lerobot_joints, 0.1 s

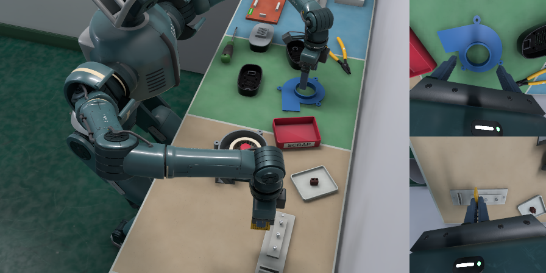R joints 120 42 -123 76 -66 85 7, 542 -306 120, 1 0 -100, -33 94 -1, 4. L joints 105 52 -101 97 -81 90 -138, 479 270 75, 0 0 -100, 3 100 0, 92. Torso joints 257. Base. Camera 685 -856 1062, -30 58 -76, 90 44 -2
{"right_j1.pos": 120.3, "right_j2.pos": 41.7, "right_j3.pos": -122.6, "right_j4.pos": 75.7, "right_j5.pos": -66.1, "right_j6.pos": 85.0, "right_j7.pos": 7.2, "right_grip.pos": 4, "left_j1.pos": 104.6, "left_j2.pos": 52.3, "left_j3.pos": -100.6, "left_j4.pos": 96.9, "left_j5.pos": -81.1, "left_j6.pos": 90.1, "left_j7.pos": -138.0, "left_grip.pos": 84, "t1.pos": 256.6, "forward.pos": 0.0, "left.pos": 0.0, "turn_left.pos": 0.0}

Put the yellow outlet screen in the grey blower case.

{"right_j1.pos": 123.5, "right_j2.pos": 43.9, "right_j3.pos": -122.1, "right_j4.pos": 88.6, "right_j5.pos": -66.3, "right_j6.pos": 83.8, "right_j7.pos": 17.3, "right_grip.pos": 4, "left_j1.pos": 104.7, "left_j2.pos": 52.4, "left_j3.pos": -100.6, "left_j4.pos": 96.9, "left_j5.pos": -81.1, "left_j6.pos": 90.1, "left_j7.pos": -138.0, "left_grip.pos": 84, "t1.pos": 256.5, "forward.pos": -0.1, "left.pos": 0.0, "turn_left.pos": 0.0}
